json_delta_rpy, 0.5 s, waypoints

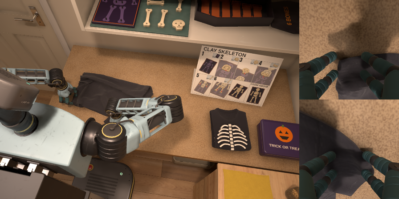R 308 -135 29, 0 0 -100, -100 9 0, 44, tips 19 -30 131, 19 30 131, -19 30 131, -19 -30 131. L 409 186 35, 0 0 -100, 100 -9 0, 40, tips 18 28 131, 19 -28 131, -19 -28 131, -19 28 131. Base. Camera -107 -388 1164, 47 9 -88, 19 -98 0

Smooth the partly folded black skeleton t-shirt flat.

{"right": {"position": {"x": 7.5, "y": -2.4, "z": -9.5}, "rotation": {"roll": 0.4, "pitch": 0.3, "yaw": 0.1}, "thumb": {"thumb_x": 0.0, "thumb_y": 0.4, "thumb_z": 0.1}, "index": {"index_x": 0.0, "index_y": 0.4, "index_z": 0.0}, "middle": {"middle_x": 0.0, "middle_y": 0.4, "middle_z": 0.1}, "ring": {"ring_x": 0.0, "ring_y": -0.4, "ring_z": 0.1}}, "left": {"position": {"x": 1.8, "y": -1.9, "z": -16.9}, "rotation": {"roll": -0.2, "pitch": 0.5, "yaw": 0.0}, "thumb": {"thumb_x": 0.0, "thumb_y": 0.2, "thumb_z": 0.0}, "index": {"index_x": 0.0, "index_y": -0.4, "index_z": 0.1}, "middle": {"middle_x": 0.0, "middle_y": -1.0, "middle_z": 0.0}, "ring": {"ring_x": 0.0, "ring_y": 0.8, "ring_z": -0.6}}}
